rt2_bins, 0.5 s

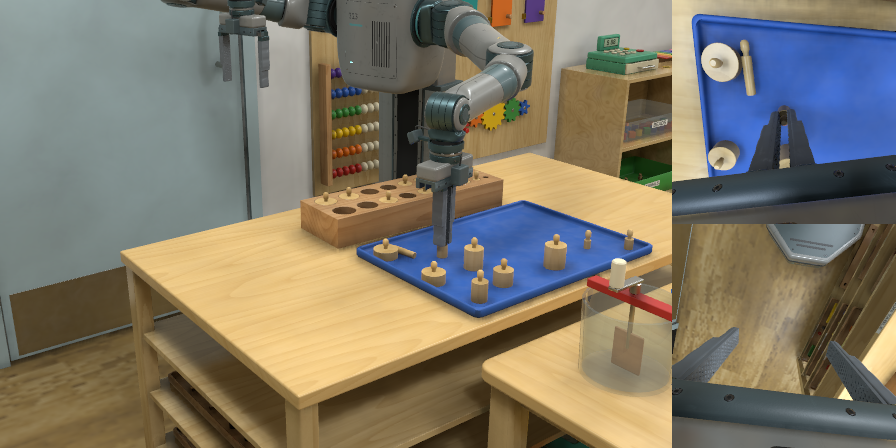R 511 -109 1017, 0 0 -100, 0 100 0, 128. L 678 629 809, 0 -1 -100, -100 1 0, 11. Base. Camera 1993 1497 1432, -70 -62 -35, -66 76 -1

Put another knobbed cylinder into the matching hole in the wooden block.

0 128 128 128 128 128 128 0 97 108 176 128 128 128 255 128 128 128
